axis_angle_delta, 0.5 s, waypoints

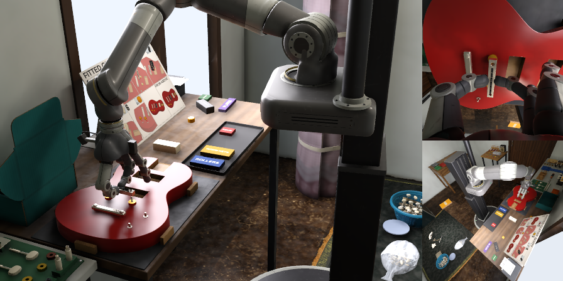R 514 284 80, -1 3 -100, -16 -99 -3, 9, tips 0 -20 157, 30 108 170, 0 13 159, -30 95 176. Base. Camera -62 1448 855, 24 -86 -45, -97 -25 -3

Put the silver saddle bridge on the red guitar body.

position: 0.0 0.0 -1.1; gripper: 0.0; thumb: 0.0 0.5 -0.3; index: 0.0 0.0 0.0; middle: 0.0 -0.8 -0.4; ring: 0.0 0.0 0.0
base: 0.0 0.0 0.0
